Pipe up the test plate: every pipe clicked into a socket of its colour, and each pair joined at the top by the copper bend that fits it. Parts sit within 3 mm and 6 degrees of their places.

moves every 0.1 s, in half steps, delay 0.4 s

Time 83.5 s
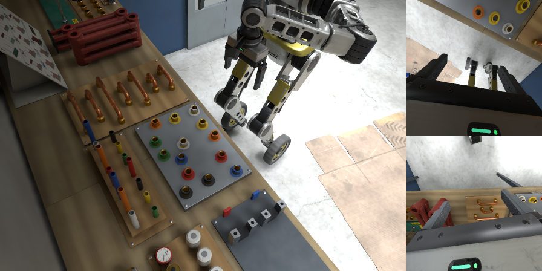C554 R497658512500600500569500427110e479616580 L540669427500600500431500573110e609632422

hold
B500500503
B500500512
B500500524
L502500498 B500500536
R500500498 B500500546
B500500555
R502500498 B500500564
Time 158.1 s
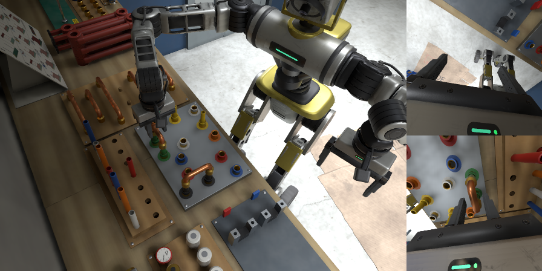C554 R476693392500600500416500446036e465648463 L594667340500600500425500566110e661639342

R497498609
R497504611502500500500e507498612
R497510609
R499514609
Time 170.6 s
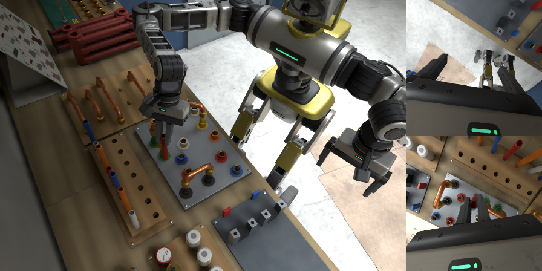C554 R489680374490595470405499530014e467642456 L594667340500600500425500566110e661639342

R591522527
R577528522e518498462
R552530516
R527528508
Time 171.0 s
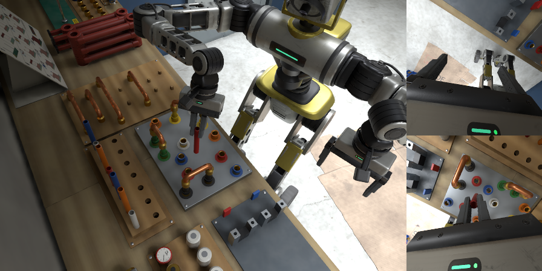C554 R509681380490595470405500530014e469640451 L594667340500600500425500566110e661639342

R510518504
R502506500
hold
hold
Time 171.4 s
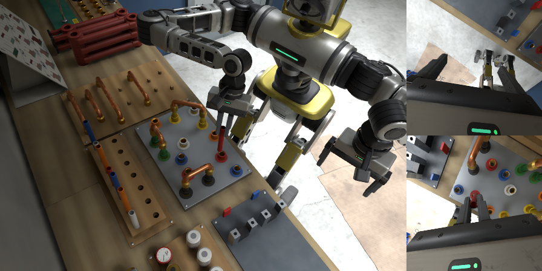C554 R526687385490595470405500530014e473641443 L594667340500600500425500566110e661639342

hold
R498508500
R500516500
R500524500
R500528500
R500530500
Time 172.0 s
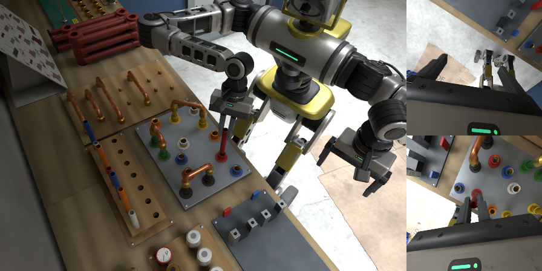C554 R527688385491595470404500530014e473642443 L594667340500600500425500566110e661639342

R500530500
R500528500
R500528500
R500534500
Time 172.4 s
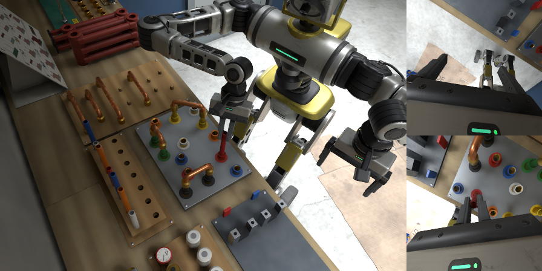C554 R527694385491595470405500530014e473645443 L594667340500600500425500566110e661639342

R498542500502500498500
R498544500
R498540502
R498528502
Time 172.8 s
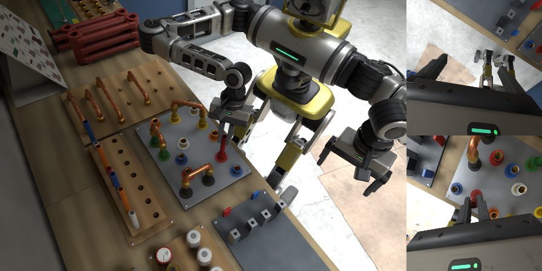C554 R527696385490595469405500530014e473647442 L594666340500600500425500566110e661639342

R498514500
R500504500
R500496502
R500494502
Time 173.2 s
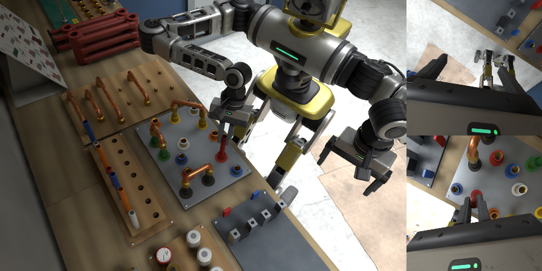C554 R527697385490594469405500530014e473647443 L594667340500600500425500566110e661639342

R500494502504500499500
hold
hold
R500498502502500500522
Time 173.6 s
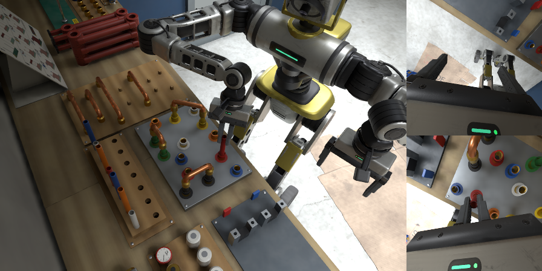C554 R527697385491595469404500530014e473647443 L594667340500600500425500566110e661640342

hold
hold
R500496500
R500474500
R498448498
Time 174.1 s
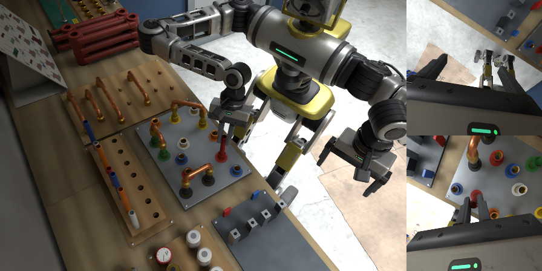C554 R527696385490595469405500530036e473647443 L594666340500600500425500566110e661639342

R493426493500504500500
R484416483498508500500
R467422466494512501500
R448438447491514503500e503466505
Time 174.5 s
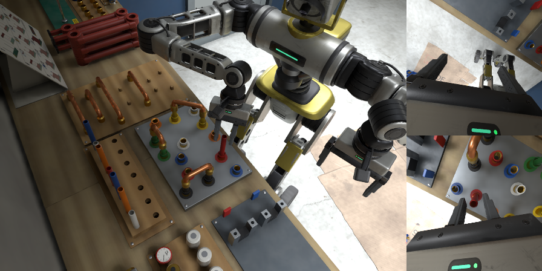C554 R526692385490595470405500530036e473644443 L594667340500600500425500566110e661639342

R434458433491516505500
R426472428491516505500
R425484425489516504500
R425494425489518506500
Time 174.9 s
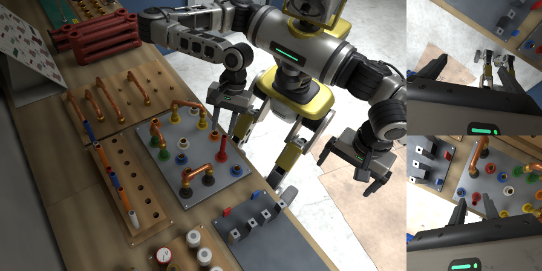C554 R521676380488594468407500536036e474635443 L594667340500600500425500566110e661639342

R425504425491518507500
R425508425491516507500
R423512425491516507500
R425518425491518507500
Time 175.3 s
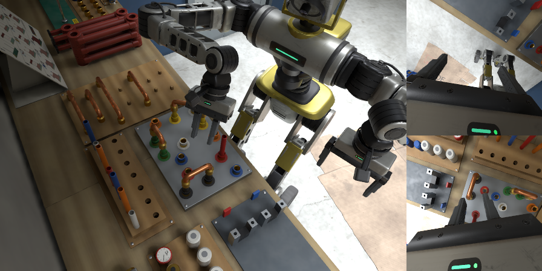C554 R506670364481591464412500547036e475634441 L594667340500600500425500566110e661639342

R425524425491518507500
R426528428491516509500
R428534430491516509500
R432540433491516509500
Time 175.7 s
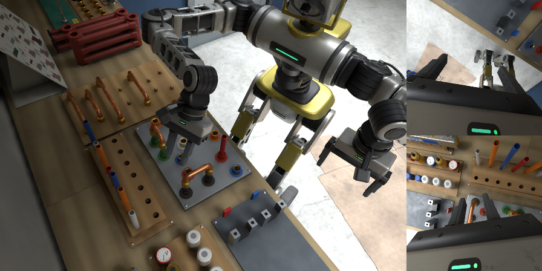C554 R489672349472588461418500558036e479636435 L594667340500600500425500566110e661639342

R442546442491516507500
R455548454493512507500
R472540471495508505500
R488530486
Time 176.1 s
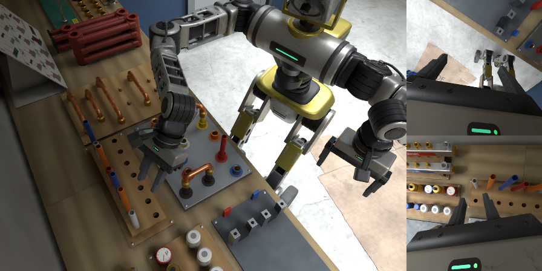C554 R473678334463584460426500568036e486641425 L594667340500600500425500566110e661639342

R497518495
R500508498
hold
hold
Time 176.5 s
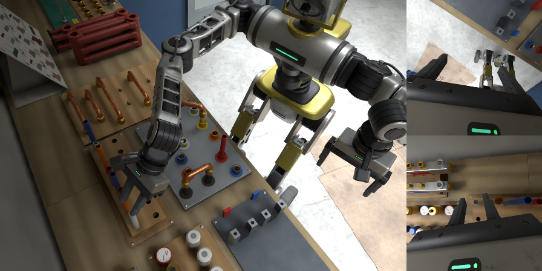C554 R465686326457581460432500573036e492645420 L594667340500600500425500566110e661639342

hold
R502526498
R502552498
R502558500
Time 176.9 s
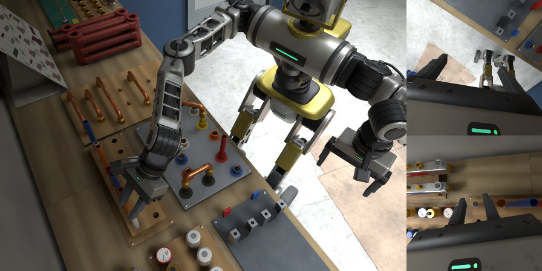C554 R465688325457581460432500573036e493646419 L594667340500600500425500566110e661639342

R502544500
R500524500
R500508500
hold
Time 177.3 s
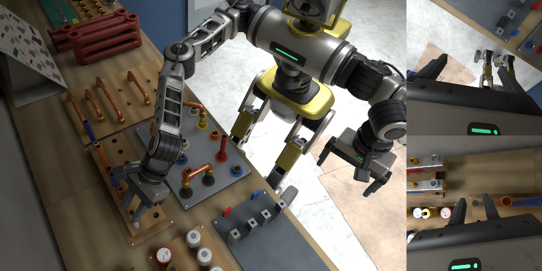C554 R465696325457581460432500573036e493650419 L594667340500600500425500566110e661639342

R500500500500500500464
hold
hold
hold
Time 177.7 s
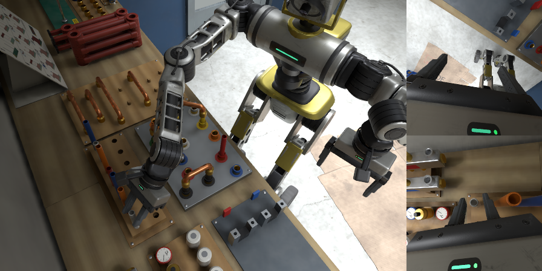C554 R465699325457581460432500573036e493652419 L594667340500600500425500566110e661639342

R500496500
R500474500
R500446500
R500426502
R501418506500498500500
